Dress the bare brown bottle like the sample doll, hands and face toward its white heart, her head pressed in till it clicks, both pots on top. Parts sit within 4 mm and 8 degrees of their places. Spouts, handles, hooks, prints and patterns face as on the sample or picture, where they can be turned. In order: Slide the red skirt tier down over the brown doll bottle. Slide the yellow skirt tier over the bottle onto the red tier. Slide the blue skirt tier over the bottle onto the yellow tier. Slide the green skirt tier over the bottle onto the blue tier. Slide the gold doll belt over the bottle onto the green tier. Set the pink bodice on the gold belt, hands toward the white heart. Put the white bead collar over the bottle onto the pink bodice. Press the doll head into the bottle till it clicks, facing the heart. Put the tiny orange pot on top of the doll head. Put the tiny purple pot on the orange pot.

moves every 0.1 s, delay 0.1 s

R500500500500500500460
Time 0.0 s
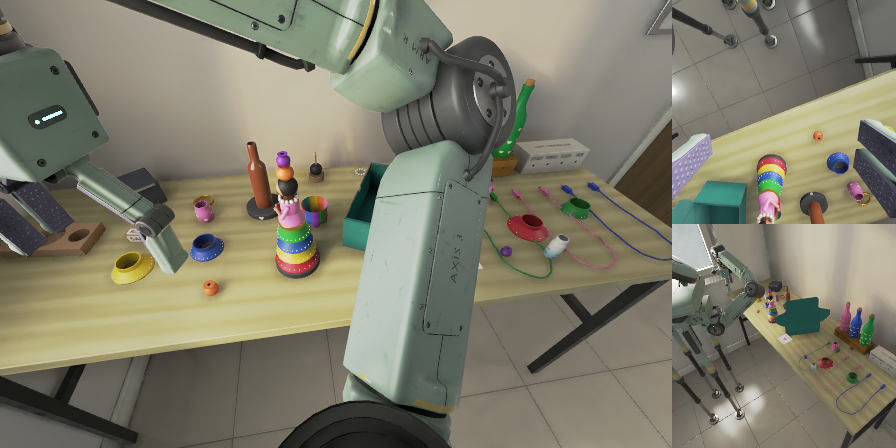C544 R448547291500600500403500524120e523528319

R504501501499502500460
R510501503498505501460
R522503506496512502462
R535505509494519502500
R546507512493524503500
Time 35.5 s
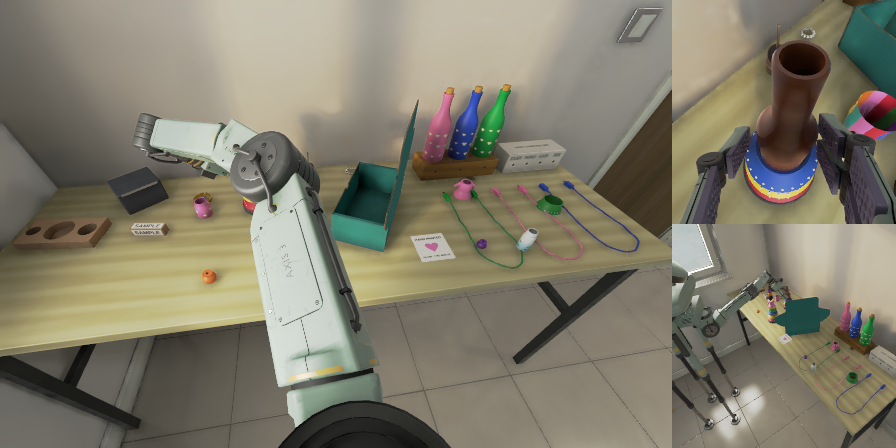C544 R439610415556568547569494428066e477557332

hold
R498498499
R495493496
R489485489
R482475482
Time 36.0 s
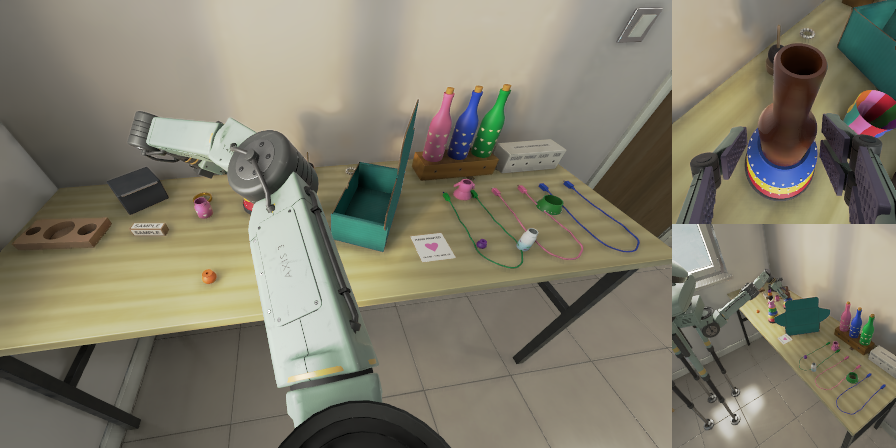C544 R438608414556568547569494428068e476556332

R479466478
R481458475500499500500
R494455477500498500500e505469489
R514455483501497499500
R532457489501496498504
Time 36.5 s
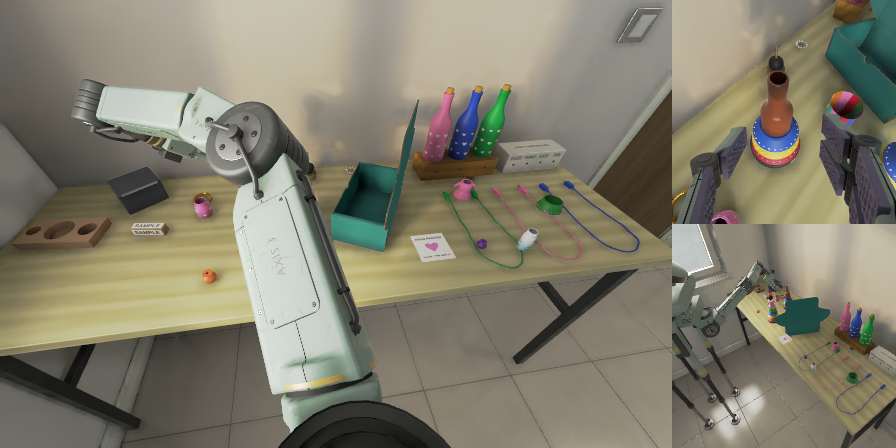C544 R431588402555568549570494429068e474546328

R541463494500495499500e549475498
R545466497500496499500e554488502
R549469499501496498500e555496503
R551471500501496498500e555499501
R551474501501496498500e552498496
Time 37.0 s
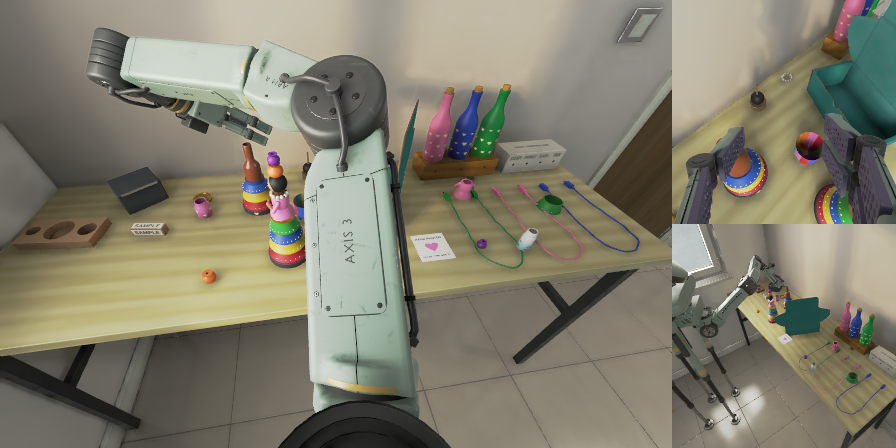C544 R453570399552565555576493436072e499534326

R553474503501496498500e551499493
R552476502501497498500e548502491
R552478502501497499500
R554479503501497499500e545501485
R554480503501498499500e542506486
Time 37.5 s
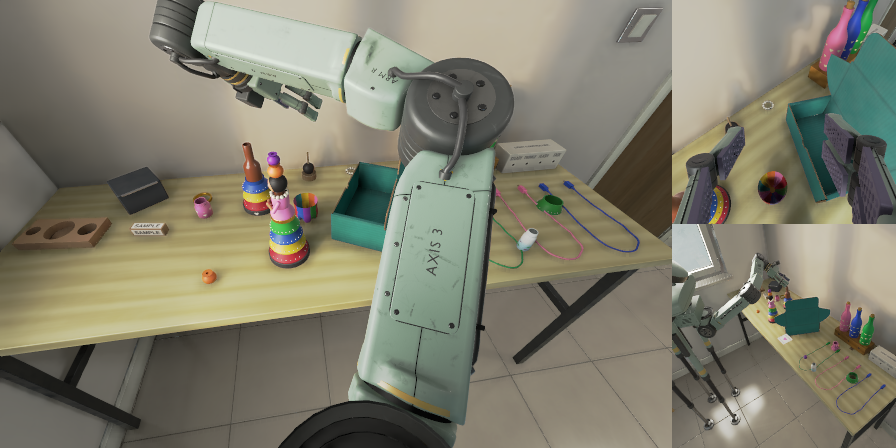C544 R480557400549563560581493441072e526534322

R554482503501498498500e539505484
R554484502
R554485501501499498500
R556487502
R557489502501500499500e531505479
